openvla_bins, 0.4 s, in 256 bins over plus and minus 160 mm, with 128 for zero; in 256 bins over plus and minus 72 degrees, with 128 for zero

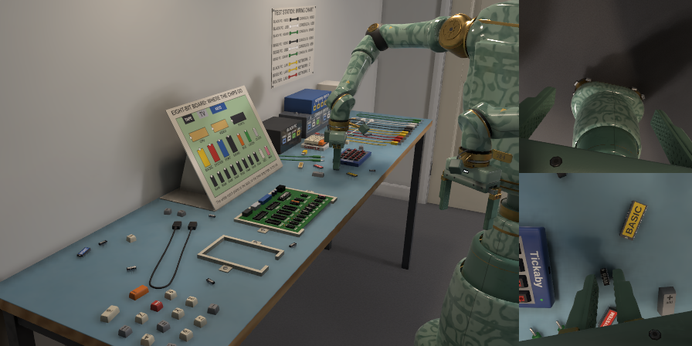R 256 -29 1690, -1 94 35, -25 33 -91, 18. L 465 92 1150, -1 94 34, -50 -30 81, 110. Base. Camera 574, 0 -94 -34

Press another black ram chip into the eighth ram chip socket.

128 132 129 128 128 128 42 128 128 128 128 128 128 255 128 128 128
